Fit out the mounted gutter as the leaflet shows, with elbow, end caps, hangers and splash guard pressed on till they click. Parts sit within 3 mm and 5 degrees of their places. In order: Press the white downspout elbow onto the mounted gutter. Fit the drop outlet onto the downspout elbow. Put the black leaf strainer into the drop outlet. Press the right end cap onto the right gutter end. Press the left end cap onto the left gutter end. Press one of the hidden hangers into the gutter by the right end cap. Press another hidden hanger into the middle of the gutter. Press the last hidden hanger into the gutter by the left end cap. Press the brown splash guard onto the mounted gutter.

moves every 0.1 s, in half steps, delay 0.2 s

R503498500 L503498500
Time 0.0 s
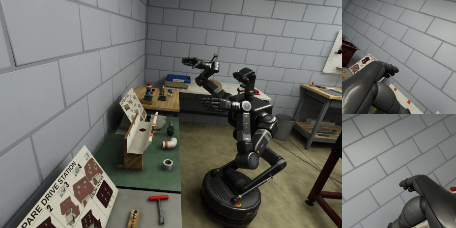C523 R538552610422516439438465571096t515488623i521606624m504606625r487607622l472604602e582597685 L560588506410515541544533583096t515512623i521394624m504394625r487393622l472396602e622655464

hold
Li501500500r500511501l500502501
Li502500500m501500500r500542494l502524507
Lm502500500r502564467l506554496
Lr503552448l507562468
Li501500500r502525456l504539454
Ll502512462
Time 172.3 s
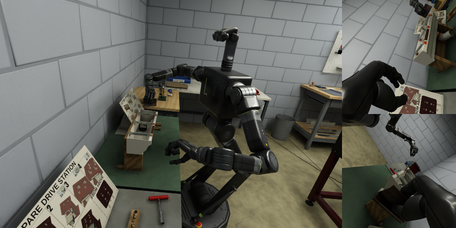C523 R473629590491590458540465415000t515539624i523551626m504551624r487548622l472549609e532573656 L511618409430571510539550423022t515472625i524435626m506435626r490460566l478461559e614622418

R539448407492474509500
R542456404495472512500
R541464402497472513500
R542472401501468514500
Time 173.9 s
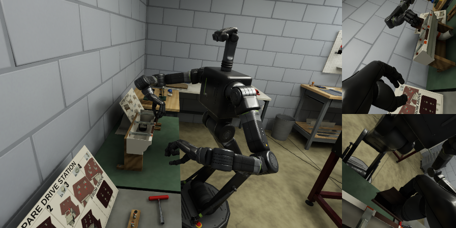C523 R491621506502597476600498497000t516538625i526549625m504550624r487549622l472549609e486584587 L511619408430571510539550423022t515472625i524435626m506435626r490460566l478461559e614622418

R494506489
Ri493487494r500496498
hold
hold
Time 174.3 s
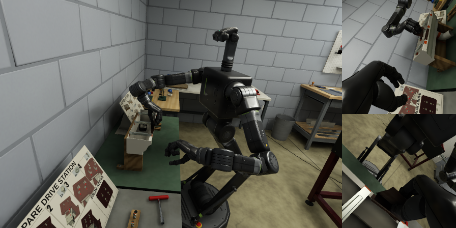C523 R488625497501599485599501512000t516538625i526549625m504550624r488549622l472549609e486582570 L511618408430571510539550423022t515472625i524435626m506435626r490460566l478461559e614622418

Rt501514495i501490496m501499499
Ri503491497
R503498503
R503498505i500489496m500499500
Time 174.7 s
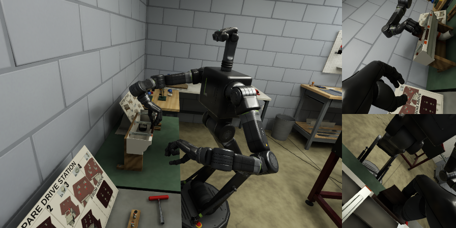C523 R488625497500599485599501511000t513539624i518551626m504550623r487547621l472549609e486581571 L511618408430571510539550423022t515472625i524435626m506435626r490460566l478461559e614622418

hold
hold
hold
R502506501500502503500
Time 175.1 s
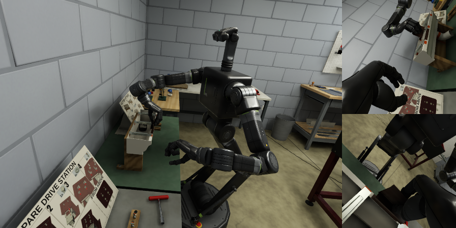C523 R488625498500599485599501511000t514539624i521551626m505551624r487547621l472549609e486582571 L511618408430571510539550423022t515472625i524435626m506435626r490460566l478461559e614622418

R503514503
R503520503500502503500
R503522503
R503520503
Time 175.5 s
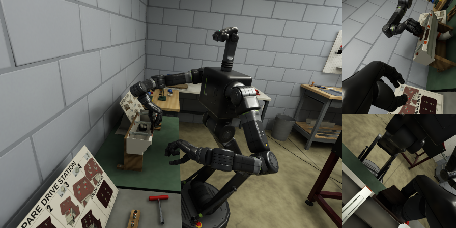C523 R488626498499599485599503510000t514539624i521551626m505551624r487547621l472549609e486582571 L511618408430571510539550423022t515472625i524435626m506435626r490460566l478461559e614622418

R500516503
R500514503
R502512501
R502512501
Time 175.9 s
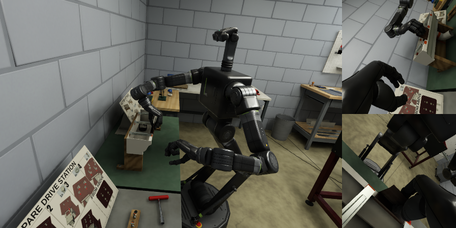C523 R488631498498599485599503510000t514539624i521551626m505551624r487547621l472549609e486585572 L511618408430571510539550423022t515472625i524435626m506435626r490460566l478461559e614622418

R502516501t502515495i499489496m500499499r501498499
R500520503500502500500t502517493i499488495m500498498
R500524503t503519493i499487495
R500528503t503520492m500499500
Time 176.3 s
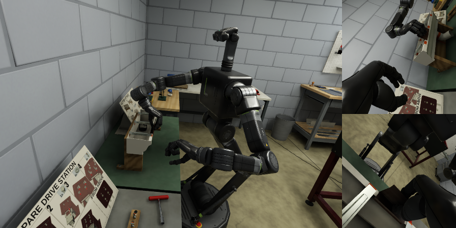C523 R488632498498599485599504510000t514539624i521551626m505550624r487547621l472549609e486585572 L511618408430571510539550423022t515472625i524435626m506435626r490460566l478461559e614622418

R500532503m500499500
hold
hold
R499528504
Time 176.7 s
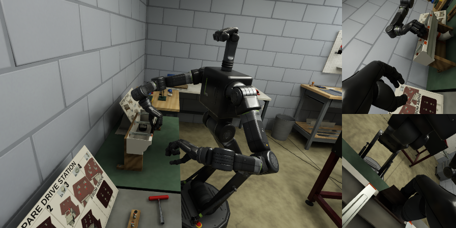C523 R488632498497599484599505509000t515539624i524551626m504550623r488548622l472549609e486586572 L512618408430571510539550423022t515472625i524435626m506435626r490460566l478461559e614622418

R499524504
R499512504
R499502504
R499496504
R499492504
